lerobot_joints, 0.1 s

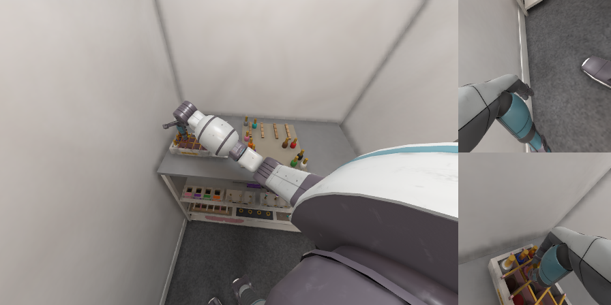R joints 44 20 -29 89 14 -78 31, 804 -165 937, 3 0 -100, 100 -8 3, 1, tips 22 43 153, 24 73 155, 9 56 79. L joints -10 11 -4 49 1 -23 -5, 78 366 272, -48 25 -84, -85 9 51, 119, tips 22 14 152, 30 -130 154, 6 -130 154. Torso joints 563. Base. Head -32 49. Camera 102 -41 1541, 56 -35 -75, -52 -85 0
{"right_j1.pos": 43.9, "right_j2.pos": 20.1, "right_j3.pos": -28.7, "right_j4.pos": 88.8, "right_j5.pos": 14.2, "right_j6.pos": -78.3, "right_j7.pos": 31.2, "right_grip.pos": 1, "right_thumb_x.pos": 21.8, "right_thumb_y.pos": 42.7, "right_thumb_z.pos": 153.1, "right_index_x.pos": 24.0, "right_index_y.pos": 72.9, "right_index_z.pos": 154.9, "right_middle_x.pos": 9.1, "right_middle_y.pos": 55.6, "right_middle_z.pos": 79.0, "left_j1.pos": -10.3, "left_j2.pos": 11.1, "left_j3.pos": -3.7, "left_j4.pos": 49.2, "left_j5.pos": 0.7, "left_j6.pos": -23.2, "left_j7.pos": -5.4, "left_grip.pos": 100, "left_thumb_x.pos": 21.5, "left_thumb_y.pos": 13.6, "left_thumb_z.pos": 151.9, "left_index_x.pos": 29.9, "left_index_y.pos": -129.7, "left_index_z.pos": 153.6, "left_middle_x.pos": 5.8, "left_middle_y.pos": -130.2, "left_middle_z.pos": 154.5, "t1.pos": 563.0, "forward.pos": 0.0, "left.pos": 0.0, "turn_left.pos": 0.0, "pan.pos": -31.5, "tilt.pos": 48.6}

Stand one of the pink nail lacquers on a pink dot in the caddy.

{"right_j1.pos": 43.7, "right_j2.pos": 20.1, "right_j3.pos": -28.7, "right_j4.pos": 88.8, "right_j5.pos": 14.1, "right_j6.pos": -78.1, "right_j7.pos": 31.2, "right_grip.pos": 0, "right_thumb_x.pos": 24.1, "right_thumb_y.pos": 54.6, "right_thumb_z.pos": 149.8, "right_index_x.pos": 25.8, "right_index_y.pos": 61.0, "right_index_z.pos": 151.2, "right_middle_x.pos": 9.1, "right_middle_y.pos": 55.6, "right_middle_z.pos": 78.9, "left_j1.pos": -10.3, "left_j2.pos": 11.1, "left_j3.pos": -3.7, "left_j4.pos": 49.1, "left_j5.pos": 0.7, "left_j6.pos": -23.2, "left_j7.pos": -5.4, "left_grip.pos": 100, "left_thumb_x.pos": 21.5, "left_thumb_y.pos": 13.6, "left_thumb_z.pos": 151.9, "left_index_x.pos": 29.9, "left_index_y.pos": -129.6, "left_index_z.pos": 153.6, "left_middle_x.pos": 5.8, "left_middle_y.pos": -130.1, "left_middle_z.pos": 154.5, "t1.pos": 563.0, "forward.pos": -0.1, "left.pos": -0.1, "turn_left.pos": 0.0, "pan.pos": -31.5, "tilt.pos": 48.6}
